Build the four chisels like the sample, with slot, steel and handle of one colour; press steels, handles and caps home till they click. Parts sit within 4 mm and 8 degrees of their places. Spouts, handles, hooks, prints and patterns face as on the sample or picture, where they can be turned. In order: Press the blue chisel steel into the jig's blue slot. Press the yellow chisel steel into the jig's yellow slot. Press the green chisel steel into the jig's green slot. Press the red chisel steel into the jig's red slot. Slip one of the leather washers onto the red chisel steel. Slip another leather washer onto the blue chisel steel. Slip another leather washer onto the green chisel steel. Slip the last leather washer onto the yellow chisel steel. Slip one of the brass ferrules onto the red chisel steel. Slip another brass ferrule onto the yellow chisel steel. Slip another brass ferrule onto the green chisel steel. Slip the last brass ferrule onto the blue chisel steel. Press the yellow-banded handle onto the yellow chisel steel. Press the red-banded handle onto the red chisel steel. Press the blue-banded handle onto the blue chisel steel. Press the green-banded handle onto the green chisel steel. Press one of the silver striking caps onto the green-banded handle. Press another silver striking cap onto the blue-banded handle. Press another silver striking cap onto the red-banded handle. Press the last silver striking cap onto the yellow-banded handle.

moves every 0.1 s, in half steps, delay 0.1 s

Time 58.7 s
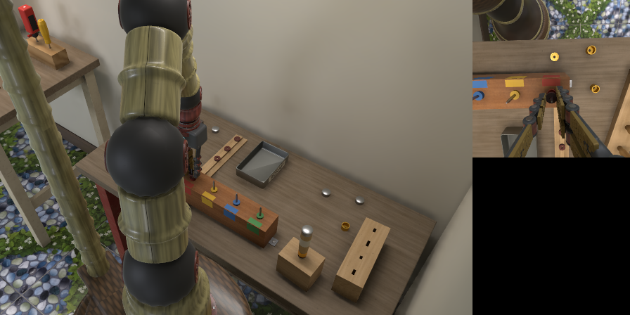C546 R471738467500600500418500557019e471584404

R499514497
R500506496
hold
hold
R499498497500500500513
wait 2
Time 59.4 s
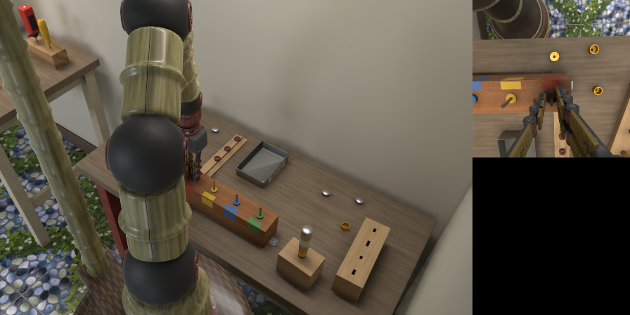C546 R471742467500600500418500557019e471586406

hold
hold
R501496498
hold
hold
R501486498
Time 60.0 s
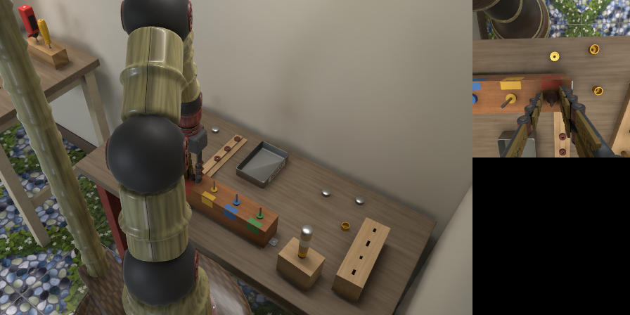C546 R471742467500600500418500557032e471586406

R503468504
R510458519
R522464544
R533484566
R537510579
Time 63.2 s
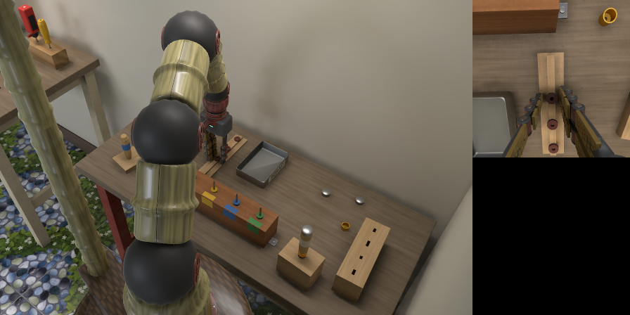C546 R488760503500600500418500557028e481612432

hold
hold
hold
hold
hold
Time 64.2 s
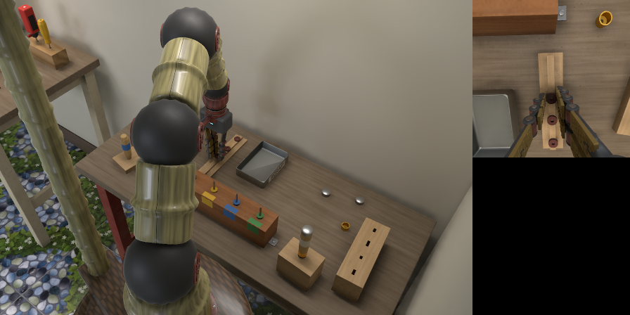C546 R489754502500600500418500557019e481605428

R515420435
R520432417
R523448408
R526458402
R525464400
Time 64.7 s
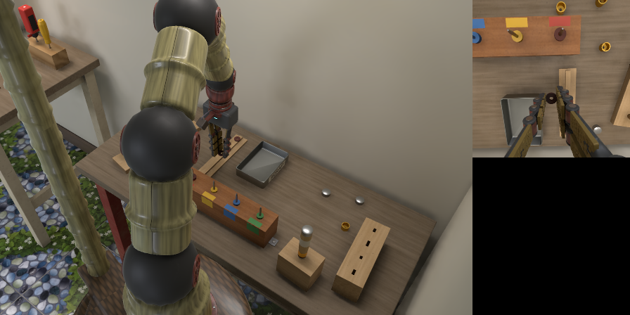C546 R494736482500600501418499557019e483588409

R525466400
R524468397
R526468398
R525472400
R523480408
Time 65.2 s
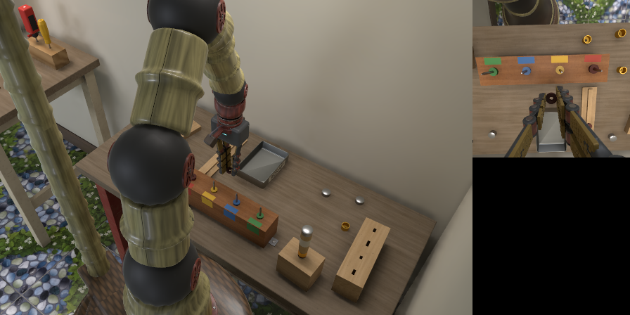C546 R501728456500600501418499557019e484576389

R518494430
R511506456
R505508478
hold
hold
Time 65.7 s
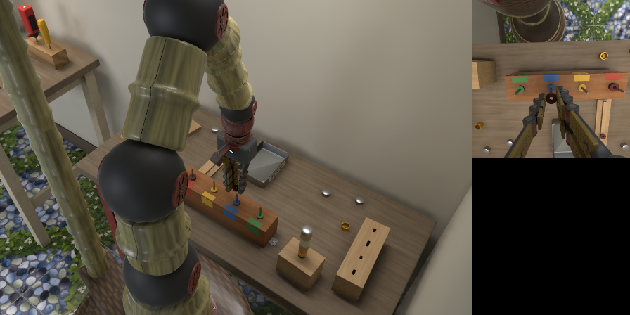C546 R504728443500600500418500557019e485574384

hold
R500510496
R499524497
R499526497
R500518500
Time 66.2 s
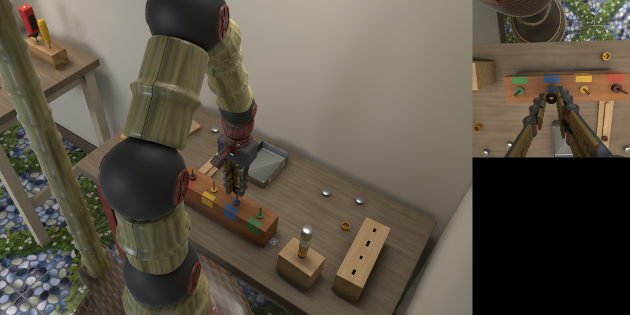C546 R504732443500600500418500557019e486576387

R501518498
R500522496
R498528495
R499530497
R499524497
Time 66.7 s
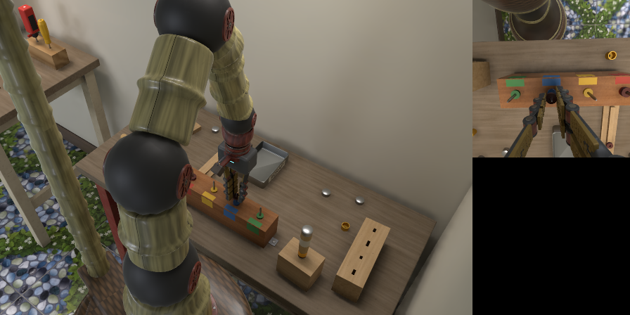C546 R504739443500600500418500557019e487580392

R499516497
hold
hold
hold
hold
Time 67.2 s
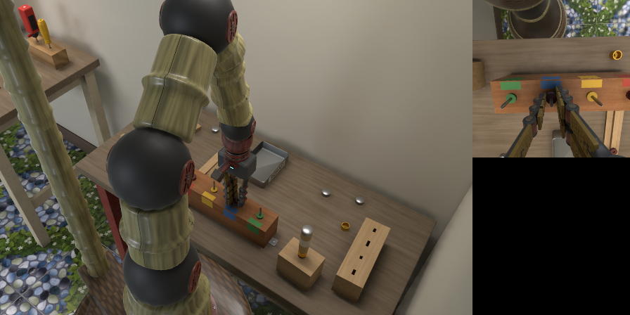C546 R504742443500600500418500557019e488581394

R501498498500500500513
hold
hold
hold
hold
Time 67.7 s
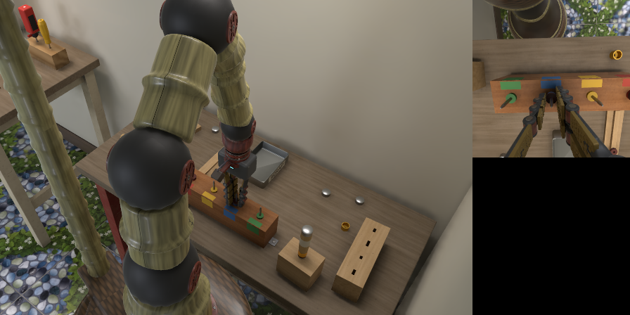C546 R504742443500600500418500557022e488582394

hold
hold
hold
R499484497
R499460497
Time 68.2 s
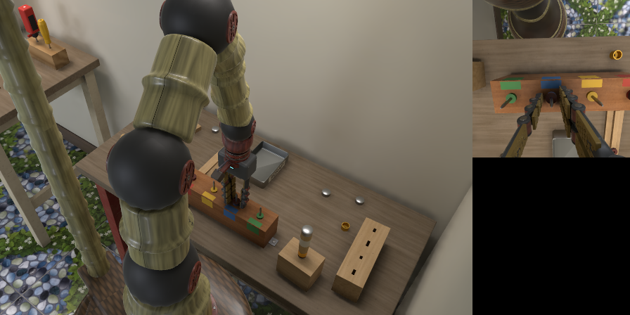C546 R504741443500600500418500557032e488581393

R500434500
R501414503
R500420525
R500448562
R500486591
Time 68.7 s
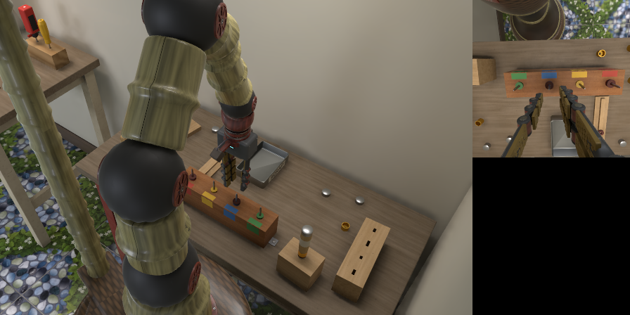C546 R504724449500600501418500557032e484574386

R502516606
R503530607
R502532606
R501530603
R499530602
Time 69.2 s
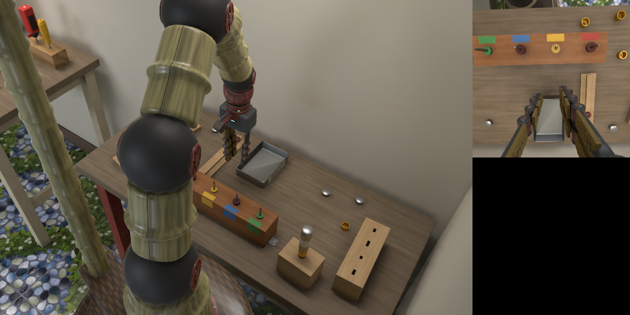C546 R505731478500600499418501557032e487586408

R499532606
R501534607
R502534608
R502532606
R501534603
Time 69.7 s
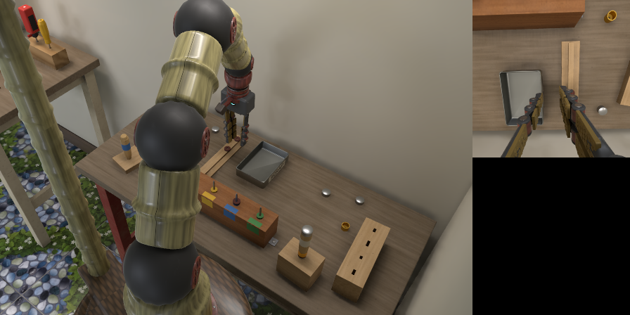C546 R505741508500600499418501557032e488605428

R500536600
R502538581
R501534553
R500522525
R499506506
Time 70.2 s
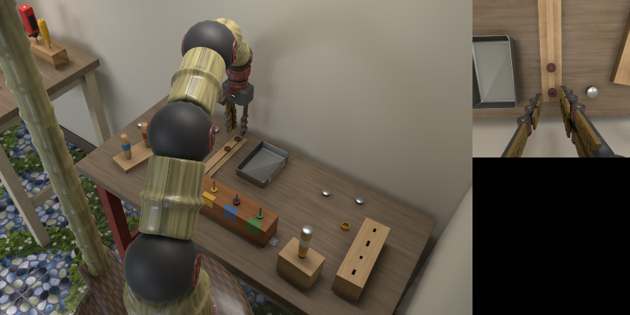C546 R505750526500600499418501557032e489622440

hold
hold
hold
R501514498
R502528496
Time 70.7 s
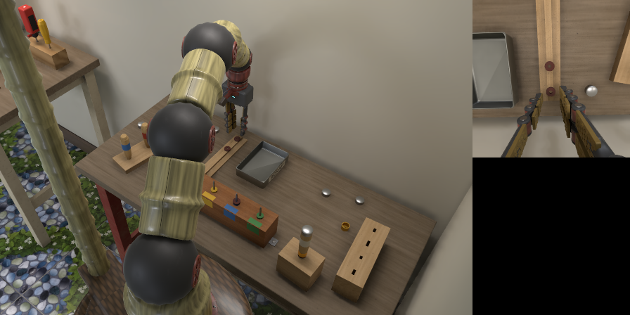C546 R505751527500600500418500557033e489623440

R501534494
R500528496
R500520496
R500512496
R499504497
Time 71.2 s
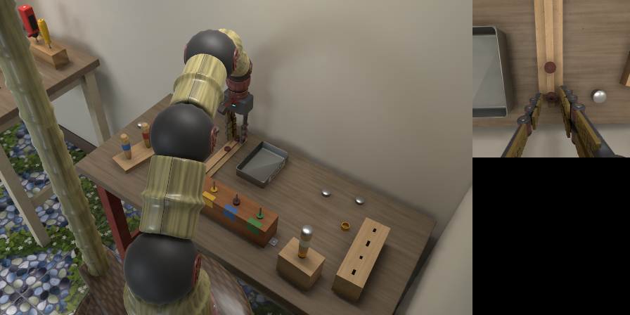C546 R505759526500600500418500557032e490628442

hold
hold
R501494498500500500468
hold
hold
hold
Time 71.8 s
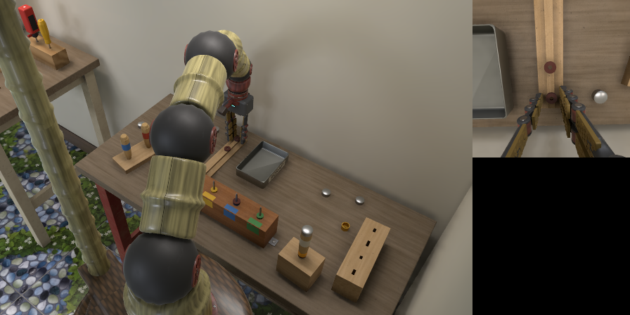C546 R505760526500600500418500557032e490628442

hold
hold
hold
hold
hold
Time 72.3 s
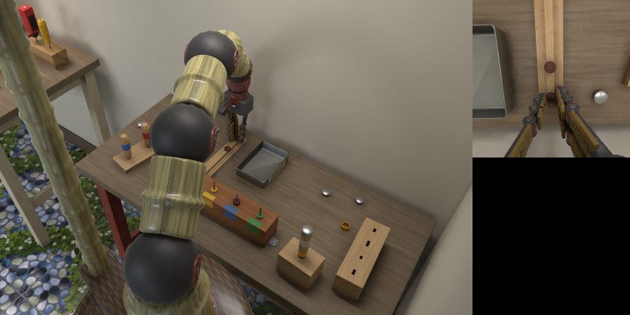C546 R505760526500600500418500557020e490628442

hold
hold
hold
R498474495
R500452487
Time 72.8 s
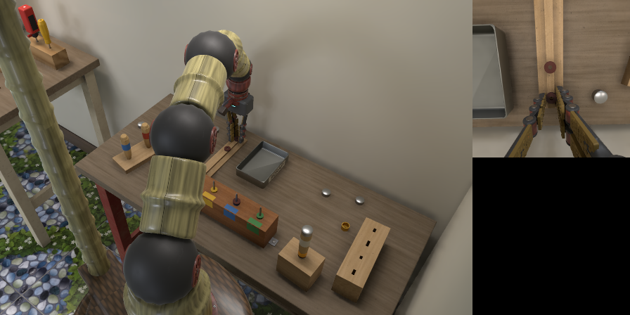C546 R505760526500600500418500557019e490628442

R507438458
R513444423
R515450401
R516460391
R517466389
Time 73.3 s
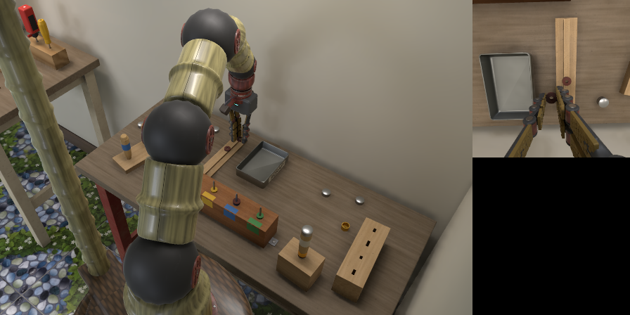C546 R508745507500600501418499557019e491607428

R516468391
R516466391
R517468389
R519466390
R517466389
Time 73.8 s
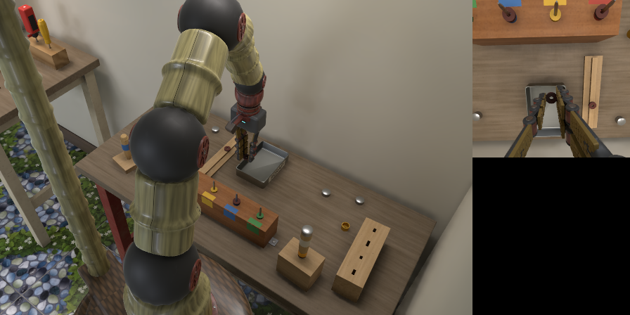C546 R513737478500600501418499557019e492590409

R517466389
R517466389
R517466389
R519468390
R518472391
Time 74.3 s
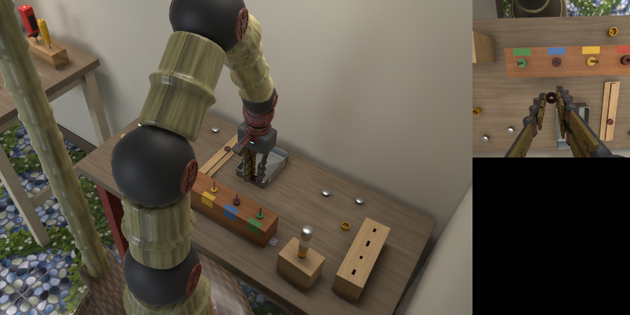C546 R518729449500600501418499557019e491577388

R516478399
R513492423
R507504449
R504506477
hold
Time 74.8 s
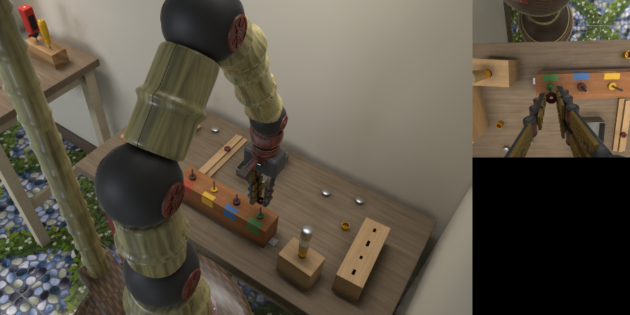C546 R520728431500600500418500557019e491573378

R501498498
Re508492511
R500496496
hold
R499500497
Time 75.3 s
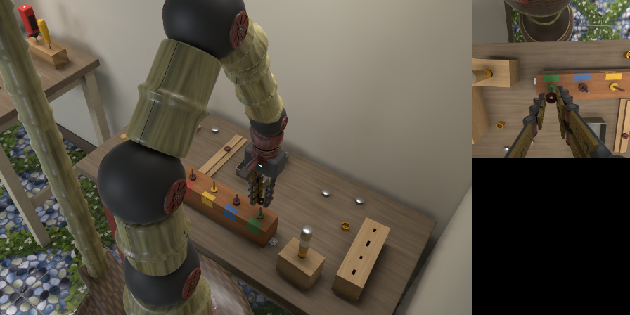C546 R521728432500600500418500557019e491573379

R499512497
R499524497
R500524496502500501500
R499518497
R500518496
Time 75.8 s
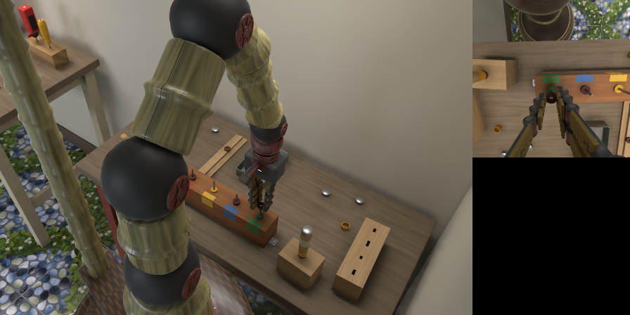C546 R521733432500600500418500557019e493575382

R499522497
R499528497
R499530497
R501526498
R501514498
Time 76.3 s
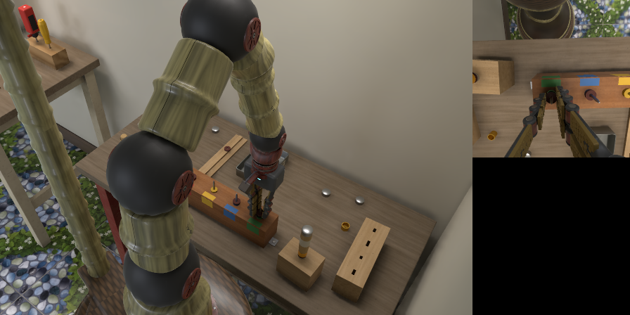C546 R521741432500600500418500557019e496580388

R500506496
hold
hold
R499498497
hold
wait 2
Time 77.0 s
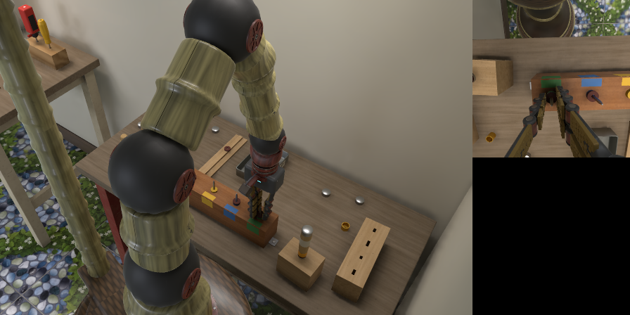C546 R521742432500600500418500557019e497580388

R499496497
hold
hold
hold
R499498497500500500513
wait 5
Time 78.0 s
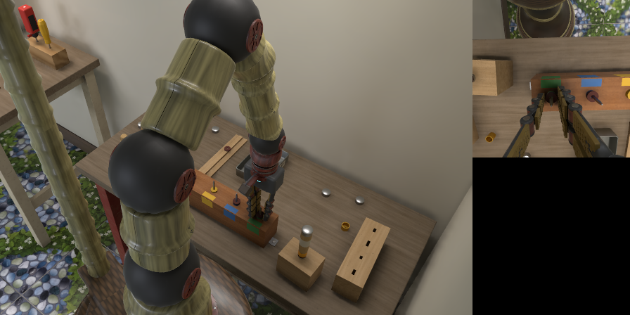C546 R521742432500600500418500557032e497580388

R502492496
R500474496
R499452497
R497426501
R497416510
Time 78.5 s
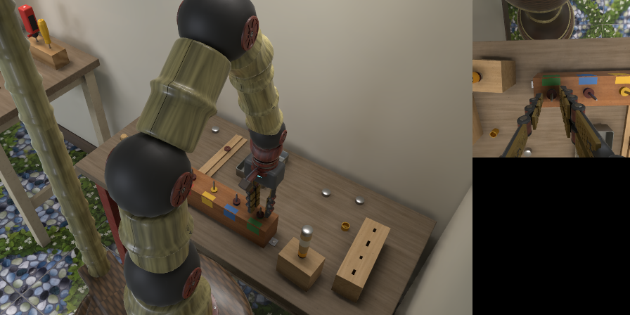C546 R520733432500600500418500557032e493575382

R491432534
R484462559
R477494583
R473516595
R472526597
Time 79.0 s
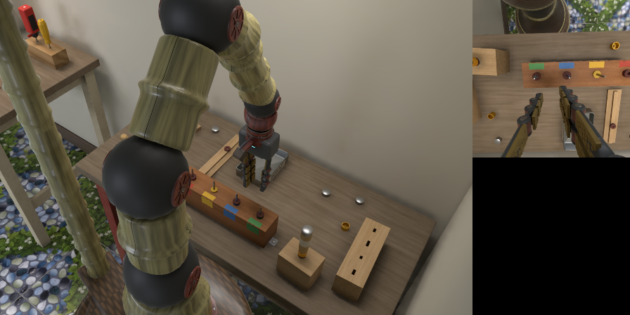C546 R516725449500600499418500557032e490575388

R472528594
R471528591
R471528591
R472528594
R472530597
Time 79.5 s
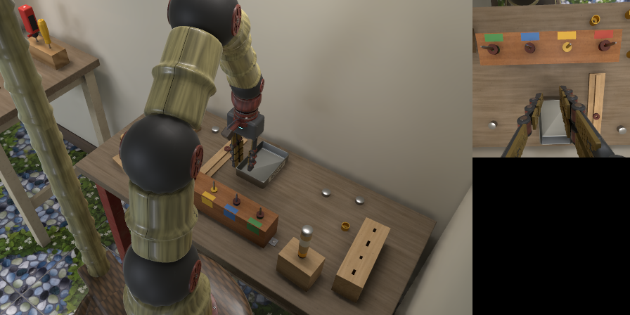C546 R508734475500600499418500557032e489587407

R472530597
R472530594
R472528594
R473528592
R474532589
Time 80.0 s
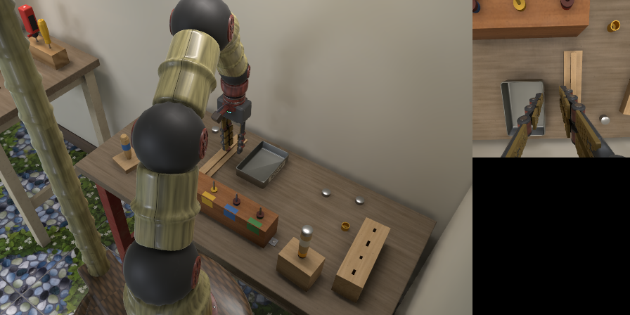C546 R501743501500600499418500557032e486602425

R477534579
R485532553
R492526527
R497512510
hold
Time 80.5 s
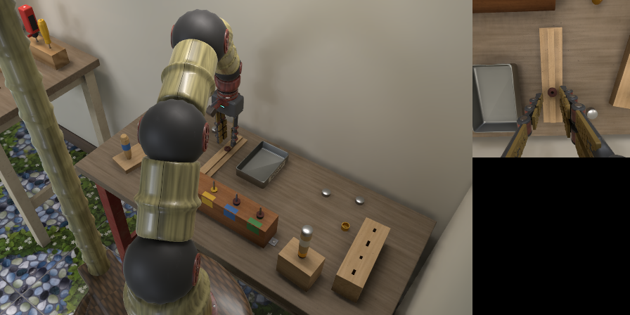C546 R497751514500600499418500557032e485613434

hold
hold
R499512497
R499528497
R500534496
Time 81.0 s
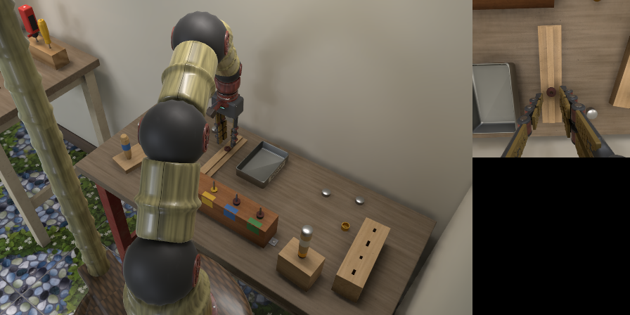C546 R497753514499600500418500557032e485614434

R499528497
R499520497
R499512497
hold
hold
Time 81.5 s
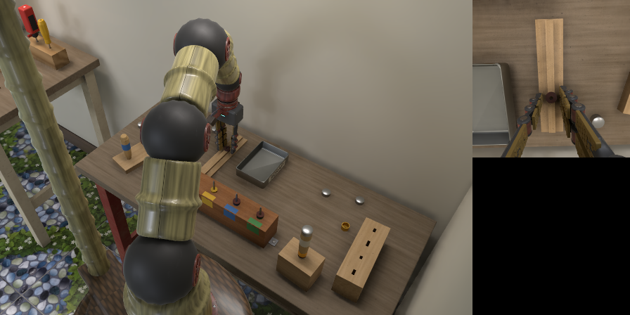C546 R497760514500600500418499557032e485619437

R500496496500500500468
hold
hold
hold
hold
hold
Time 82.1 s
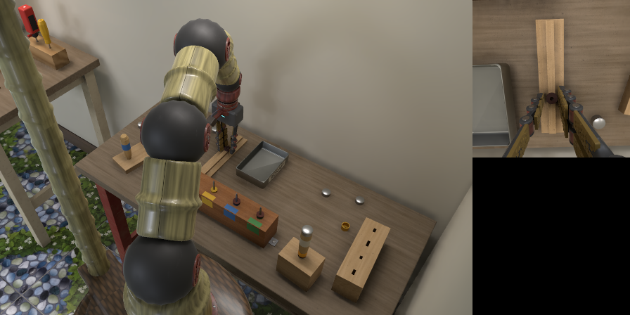C546 R497760514499600500418500557024e485619437

hold
hold
hold
hold
hold
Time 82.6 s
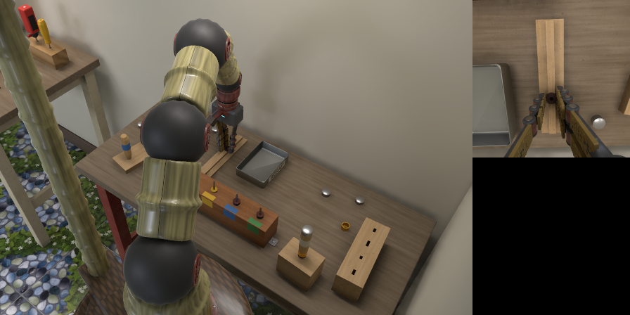C546 R497760514499600500418500557020e485619437

hold
R499476497
R498456492
R496438470
R491436441
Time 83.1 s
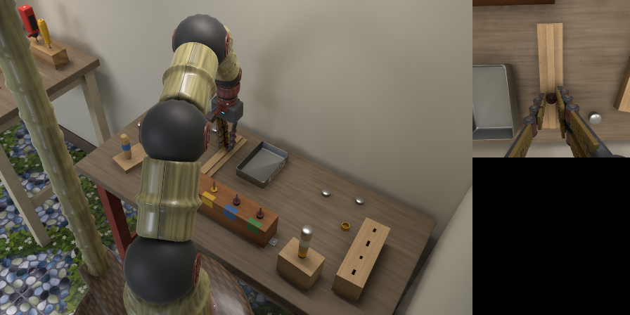C546 R497754513500600500418499557019e485616435

R489440421
R485448410
R485454406
R487454406
R487454406
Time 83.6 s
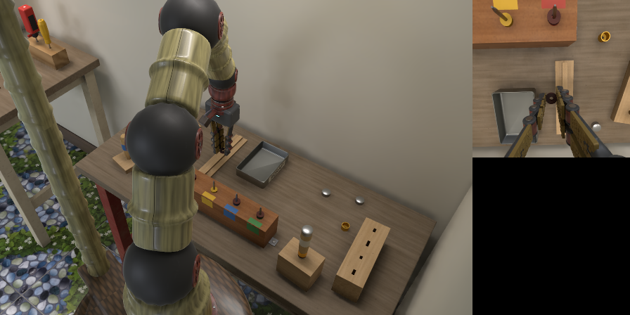C546 R493741491500600501418499557019e483597420

R485456406
R485456406
R485456406
R486460408
R487468415
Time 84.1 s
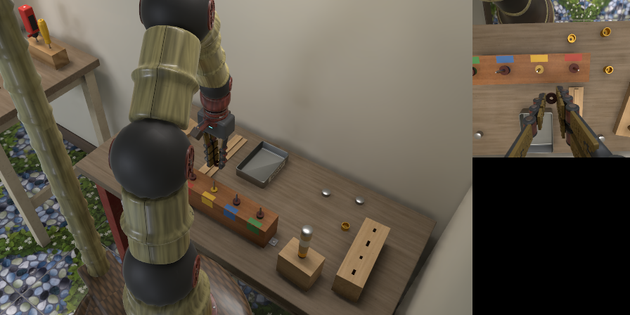C546 R489729464500600501418499557019e479579397

R490484435
R495500459
R497504480
hold
hold
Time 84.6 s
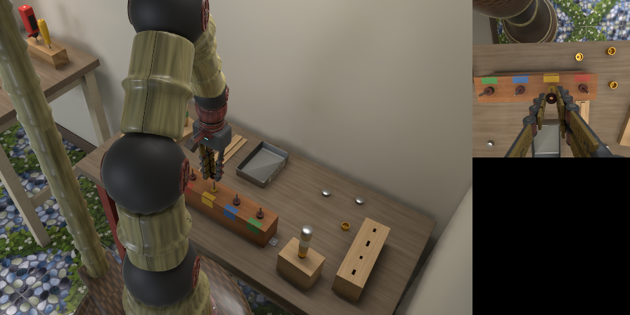C546 R488728455499600500418500557019e478576391

hold
R499510497
R501524498
R501528498
R499520497
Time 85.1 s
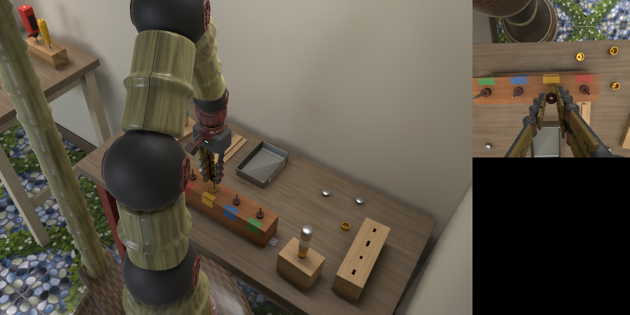C546 R488732455499600500418500557019e479578394

R499518497
R500520496
R500528496
R499530497
R499524497
